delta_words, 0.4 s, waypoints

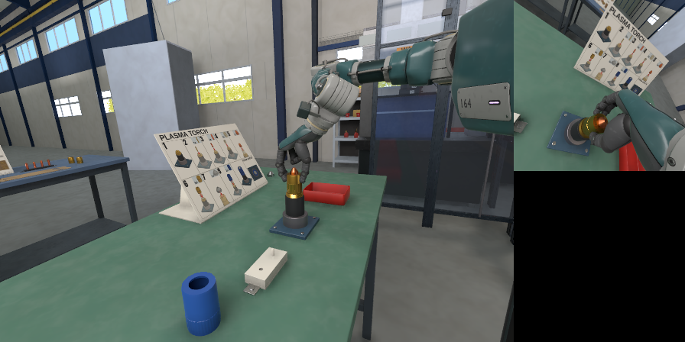R 85 174 608, -1 100 0, -74 0 67, 32, tips 13 23 124, 24 68 125, 6 70 125, -10 43 56, -22 42 51. Base. Camera 1176, -2 24 97, 100 6 0

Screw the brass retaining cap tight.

R up 1 tipaway 0 open 5t500497500i501503500m501503500r500500500l501499500 B500500500
